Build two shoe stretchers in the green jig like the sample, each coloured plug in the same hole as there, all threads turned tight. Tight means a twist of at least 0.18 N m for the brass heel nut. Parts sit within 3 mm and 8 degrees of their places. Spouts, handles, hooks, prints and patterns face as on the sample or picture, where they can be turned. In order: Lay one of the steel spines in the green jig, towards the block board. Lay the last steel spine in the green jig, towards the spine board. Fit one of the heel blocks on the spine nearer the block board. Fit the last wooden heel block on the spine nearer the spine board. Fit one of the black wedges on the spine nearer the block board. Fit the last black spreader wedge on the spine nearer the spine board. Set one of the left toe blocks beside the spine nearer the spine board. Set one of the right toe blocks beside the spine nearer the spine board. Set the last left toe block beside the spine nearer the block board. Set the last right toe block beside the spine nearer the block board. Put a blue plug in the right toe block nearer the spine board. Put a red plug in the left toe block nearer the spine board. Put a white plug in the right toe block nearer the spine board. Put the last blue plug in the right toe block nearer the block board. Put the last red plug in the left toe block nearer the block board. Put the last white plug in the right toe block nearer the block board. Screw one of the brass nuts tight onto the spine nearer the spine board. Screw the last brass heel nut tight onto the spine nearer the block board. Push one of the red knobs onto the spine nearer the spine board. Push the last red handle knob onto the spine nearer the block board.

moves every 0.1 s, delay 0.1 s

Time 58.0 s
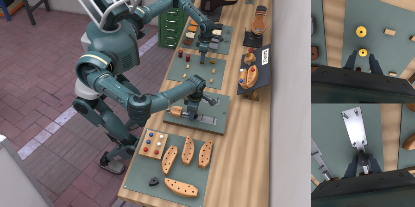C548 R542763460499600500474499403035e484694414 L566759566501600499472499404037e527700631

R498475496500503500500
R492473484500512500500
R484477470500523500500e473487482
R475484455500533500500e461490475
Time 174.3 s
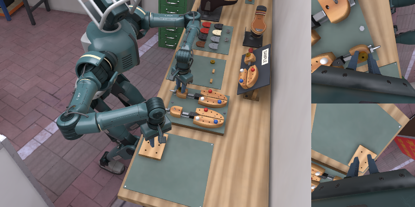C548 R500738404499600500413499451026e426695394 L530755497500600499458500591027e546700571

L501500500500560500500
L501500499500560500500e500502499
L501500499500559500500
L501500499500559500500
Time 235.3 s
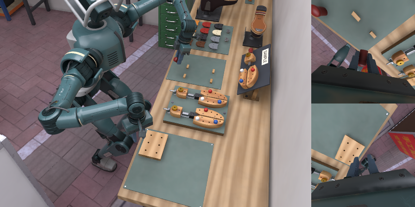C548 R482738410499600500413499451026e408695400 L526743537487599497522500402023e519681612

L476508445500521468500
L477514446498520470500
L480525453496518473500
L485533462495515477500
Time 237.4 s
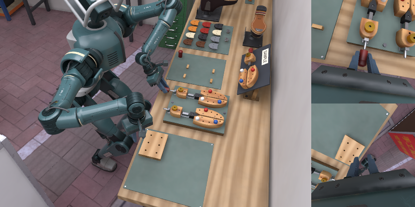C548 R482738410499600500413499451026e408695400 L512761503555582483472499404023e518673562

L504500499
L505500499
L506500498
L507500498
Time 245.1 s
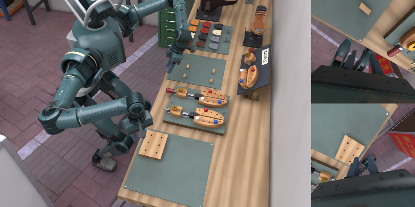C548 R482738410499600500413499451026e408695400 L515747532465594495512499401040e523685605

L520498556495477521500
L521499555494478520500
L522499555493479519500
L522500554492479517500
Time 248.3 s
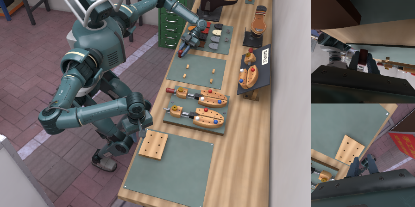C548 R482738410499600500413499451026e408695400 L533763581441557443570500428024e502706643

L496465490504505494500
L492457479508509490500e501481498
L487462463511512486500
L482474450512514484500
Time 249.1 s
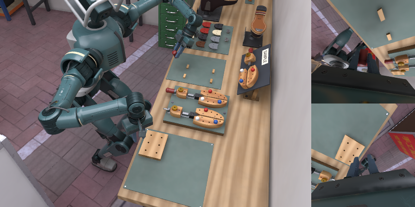C548 R482738410499600500413499451026e408695400 L523743550458589480544500410024e512692632

L482502438507517476500e521468432
L483502438506517475500
L483501437504517475500
L483500436503517475500
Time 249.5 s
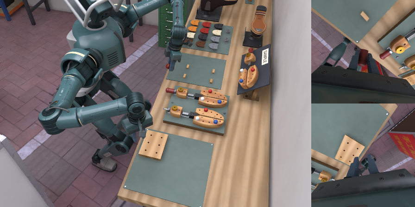C548 R482738410499600500413499451026e408695400 L515744523490600498519500402024e522678603

L483500435501517475500
L483502433499516475500e478481421
L483507434498515476500e471487425
L483513436497515478500e467496430
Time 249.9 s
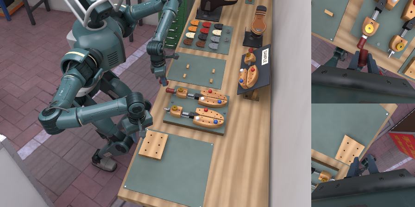C548 R482738410499600500413499451026e408695400 L508744495527596498495500400024e518669568

L485524442496514480500
L489533452496513482500e476521448
L494533470496509487500e490528467
L499525487497505492500e501526485
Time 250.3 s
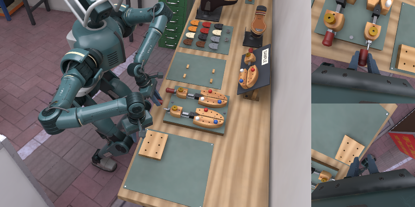C548 R482738410499600500413499451026e408695400 L502756473551585487475500403024e505672540

L502514497e504516495
L500505500500501499500e503507499
Le501500501
L501500501500500500500
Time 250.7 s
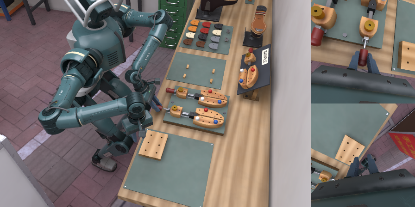C548 R482738410499600500413499451026e408695400 L502761471555582483472500404024e506679536

L501500500
hold
hold
hold
L502501500e504506501
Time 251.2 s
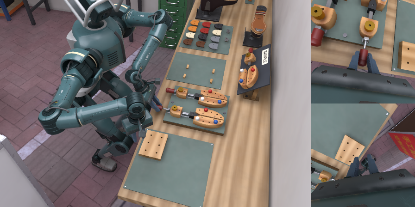C548 R482738410499600500413499451026e408695400 L502761471555582484472499404024e506679536

L503502500e507509503
L505501499e507510503
L505500498e505506503
L506500499e503504502
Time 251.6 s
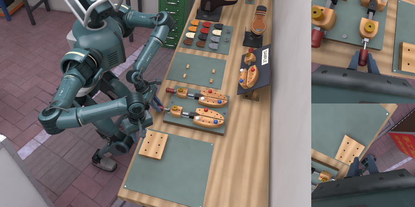C548 R482738410499600500413499451026e408695400 L504761471555582483472499404024e508682538

L506500499
L508500498
L509500498
L509500498
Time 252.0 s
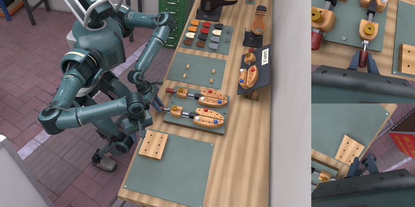C548 R482738410499600500413499451026e408696400 L505761470554583483472499404022e509683538

L510500498
L510500498
L510500498500499499490
L501500500500500500500
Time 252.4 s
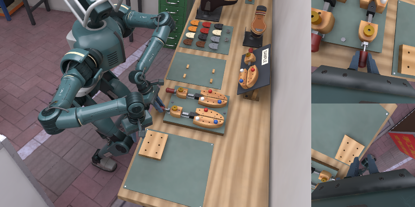C548 R481738410499600500413499451026e408696400 L506761470553583483471499404022e509683538

L500500501500500499500
hold
hold
hold
hold
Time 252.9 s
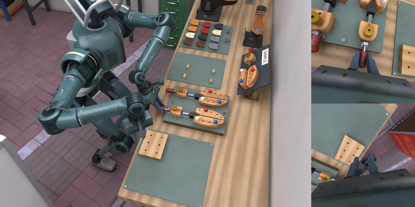C548 R482738410499600500413499451026e408696400 L506761470554583484471500404022e509683538

L500500501500499499514
hold
L500500500
hold
L498501500500500503500
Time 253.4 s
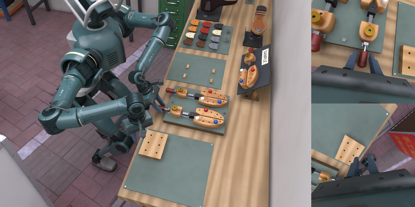C548 R482738410499600500413499451026e408696400 L506761470555582484472500404036e509683538

L493502502502500509500
L487503505506500518500
L480505507509499529500
L476505507510499535500
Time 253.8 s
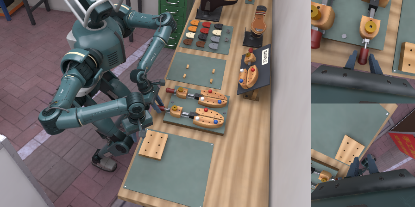C548 R482738410499600500413499451026e408696400 L502762471538592489472500404036e513688542

L480503506509500529500
L485501504506500520500e505515503
L492501502503500510500e502505502
hold
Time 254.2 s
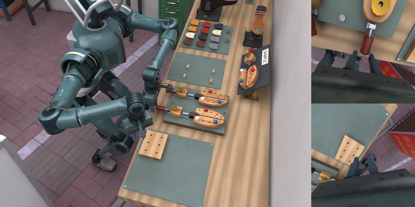C548 R482738410499600500413499451026e408696400 L495763473503600499473499404036e516694544

hold
hold
L500500500500500499464
hold
L500500500500500500500
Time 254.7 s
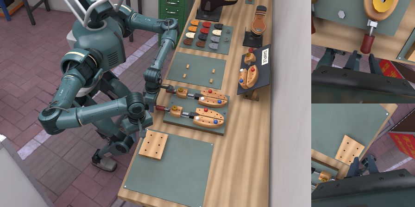C548 R482738410499600500413499451026e408696400 L494763474500600499473500404036e516695544

hold
hold
hold
hold
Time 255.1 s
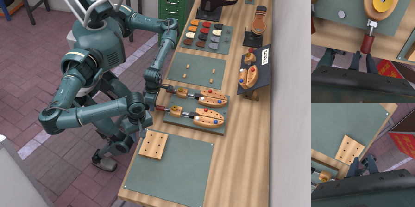C548 R482738410499600500413499451026e408696400 L494763474500600499473499404015e516695544

hold
L501500500
L505500499
L509500497
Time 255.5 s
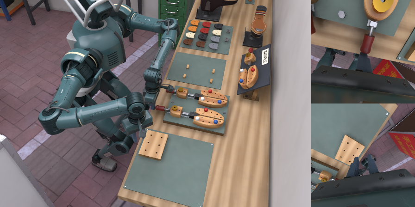C548 R482738410499600500413499451026e408696400 L494763473500600499473499404000e516695544

L512500496
L516500496
L521500495
L522500495
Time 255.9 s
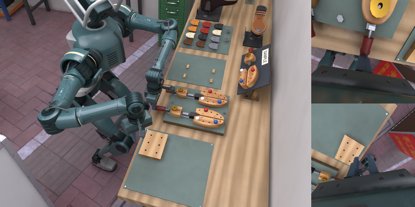C548 R481738410499600500413500451026e408696400 L496763473499600500472499404000e516696544

L523501495
L521502495
L519502496
hold
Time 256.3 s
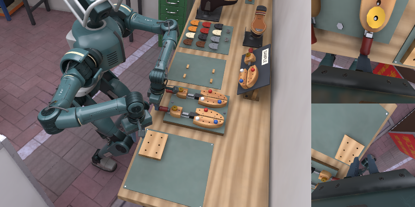C548 R481738410500600500413500451026e408695400 L499762471498600500472499404000e516696544

hold
L520503496
L522503496
hold
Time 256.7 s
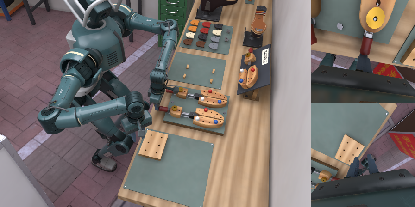C548 R481738410500600500413500451026e408696400 L499762471497600501471500404000e516697544

hold
L516504497
L509504499
L502504501
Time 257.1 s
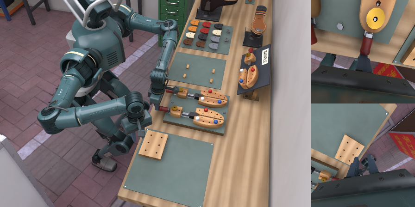C548 R481738410500600500413500451026e408696400 L499762472497600500472500404000e516697544

L497503503
L496502502
hold
hold
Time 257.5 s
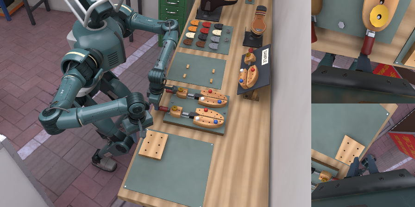C548 R482738410499600500413499451026e409696400 L499763472500600499473499404000e517696545

hold
R500500500500500500540 L500498501500500500540
R500500500500500500540 L501494501500500500540
R500500500500500500540 L504482506500500500540e502486507
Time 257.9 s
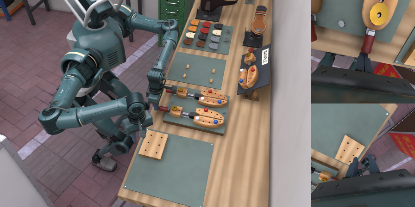C548 R482738410499600500413499451034e408696400 L498762472500600499473499404005e517696545

R500500500500500500540 L507471514500500500540
R500500500500500500540 L515467529500500500540
R500500500500500500533 L523471543500500500540
L528478551500500500540
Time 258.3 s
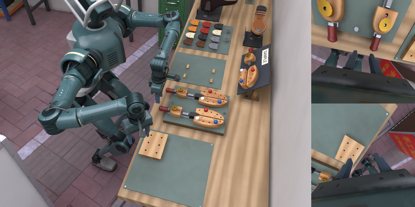C548 R482738410499600500413499451070e408696400 L503751481501600499473499404041e519689552

L529484554500500500540e515491557
L529489555501500500536e511494559
L530492557e507498560
L530493556e502500559
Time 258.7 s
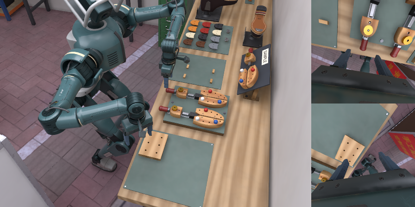C548 R482738410499600500413499451090e408696400 L515744505501600499473499404077e526685577

L530493556e497500559
L530494556
L530494557
L530494556
